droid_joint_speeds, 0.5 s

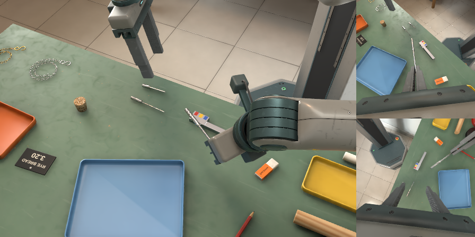R joints 93 -1 -81 65 -79 96 -75, 620 127 194, -18 13 -98, 60 80 0, 72. L joints 98 71 -102 102 116 -67 -57, 565 361 125, 6 -50 -86, -99 -14 0, 5. Torso joints 651. Camera 808 775 818, -22 -58 -78, -92 39 -3

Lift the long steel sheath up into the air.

[-0.12, 0.06, 0.06, 0.27, -0.03, -0.43, 1.04, 0.61, 0.00, 0.00, 0.01, -0.01, 0.01, -0.01, -0.02, 1.00, 0.000]
